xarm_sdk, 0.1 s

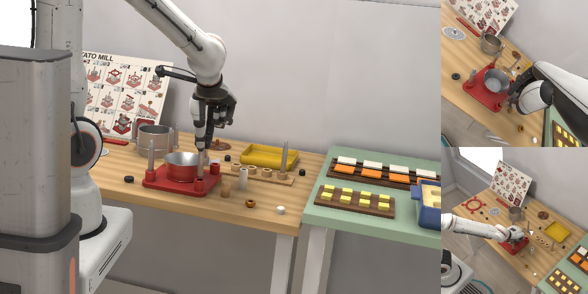R 479 -203 153, 3 0 -100, 100 -1 3, 5, tips 22 54 176, 34 80 178, 9 79 178, -14 61 79, -31 59 72. Base. Camera -944 -441 596, 95 13 -30, 16 -98 8
arm.set_servo_cartesian([479.3, -202.6, 153.2, 178.5, 0.0, 89.6])
arm.set_gripper_position(28)
arm.move_thumb(21.7, 53.7, 176.5)
arm.move_index(34.3, 80.0, 178.2)
arm.move_middle(9.0, 79.0, 178.0)
arm.move_ring(-14.2, 61.0, 79.2)
arm.move_little(-31.0, 59.1, 72.4)
base.move(0.0, 0.0, 0.0)

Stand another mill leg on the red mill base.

arm.set_servo_cartesian([479.7, -202.6, 151.8, 178.4, 0.0, 89.6])
arm.set_gripper_position(0)
arm.move_thumb(22.4, 65.8, 172.7)
arm.move_index(32.7, 74.2, 176.1)
arm.move_middle(8.7, 73.3, 175.4)
arm.move_ring(-14.4, 61.4, 78.5)
arm.move_little(-30.2, 58.6, 73.2)
